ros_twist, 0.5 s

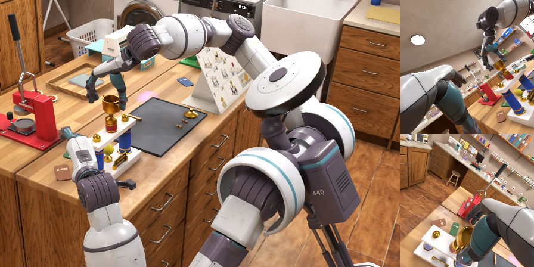R 688 169 267, 1 0 -100, 98 19 1, 86, tips 20 4 153, 34 111 155, 9 110 154. L 565 431 222, 69 -31 -66, -60 28 -75, 119, tips 21 14 152, 30 -130 154, 6 -130 154. Base. Camera -403 1302 1081, 47 -73 -51, -81 -58 8

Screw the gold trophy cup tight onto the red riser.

right_twist: {linear: {x: -0.014, y: 0.007, z: 0.002}, angular: {x: 0.00, y: 0.01, z: 0.65}}
right_gripper: {position: 0.063}
right_thumb: {thumb_x: 0.000, thumb_y: 0.011, thumb_z: -0.001}
right_index: {index_x: 0.000, index_y: -0.018, index_z: 0.000}
right_middle: {middle_x: 0.000, middle_y: -0.017, middle_z: 0.000}
left_twist: {linear: {x: 0.000, y: 0.000, z: 0.000}, angular: {x: 0.00, y: 0.00, z: 0.00}}
left_gripper: {position: 0.119}
left_thumb: {thumb_x: 0.000, thumb_y: 0.000, thumb_z: 0.000}
left_index: {index_x: 0.000, index_y: 0.000, index_z: 0.000}
left_middle: {middle_x: 0.000, middle_y: 0.000, middle_z: 0.000}
cmd_vel: {linear: {x: 0.000, y: 0.000}, angular: {z: 0.000}}
